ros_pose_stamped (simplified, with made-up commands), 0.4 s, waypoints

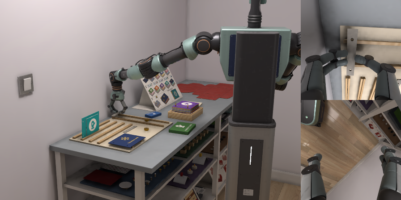R 622 -114 75, 10 3 -99, 91 41 10, 126, tips 0 -81 142, 12 79 144, -12 80 144. L 329 752 33, 3 0 -100, -33 -95 0, 14, tips 0 17 129, 12 -14 131, -12 -14 131. Base. Camera -1889 195 741, 95 15 -26, 16 -99 0
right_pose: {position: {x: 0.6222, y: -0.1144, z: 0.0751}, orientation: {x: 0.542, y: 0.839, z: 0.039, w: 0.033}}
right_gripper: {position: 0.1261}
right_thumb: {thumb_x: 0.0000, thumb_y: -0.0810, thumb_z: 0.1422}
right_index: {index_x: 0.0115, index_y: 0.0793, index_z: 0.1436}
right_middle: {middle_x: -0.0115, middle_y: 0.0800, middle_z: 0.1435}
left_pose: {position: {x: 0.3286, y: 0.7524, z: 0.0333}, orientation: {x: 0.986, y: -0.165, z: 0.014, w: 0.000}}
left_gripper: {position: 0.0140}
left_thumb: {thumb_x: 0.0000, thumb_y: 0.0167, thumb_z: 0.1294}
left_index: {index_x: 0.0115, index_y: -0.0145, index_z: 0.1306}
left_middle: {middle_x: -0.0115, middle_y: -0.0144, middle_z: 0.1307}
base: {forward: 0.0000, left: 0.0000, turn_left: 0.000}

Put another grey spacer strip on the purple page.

right_pose: {position: {x: 0.6220, y: -0.1147, z: 0.0752}, orientation: {x: 0.546, y: 0.836, z: 0.041, w: 0.032}}
right_thumb: {thumb_x: 0.0000, thumb_y: -0.0809, thumb_z: 0.1423}
right_index: {index_x: 0.0115, index_y: 0.0796, index_z: 0.1434}
right_middle: {middle_x: -0.0115, middle_y: 0.0803, middle_z: 0.1434}
left_pose: {position: {x: 0.3492, y: 0.6986, z: 0.0695}, orientation: {x: 0.966, y: -0.257, z: 0.012, w: 0.000}}
left_gripper: {position: 0.0000}
left_thumb: {thumb_x: 0.0000, thumb_y: 0.0129, thumb_z: 0.1275}
left_index: {index_x: 0.0115, index_y: -0.0116, index_z: 0.1294}
left_middle: {middle_x: -0.0115, middle_y: -0.0120, middle_z: 0.1297}
base: {forward: 0.0002, left: -0.0001, turn_left: -0.001}
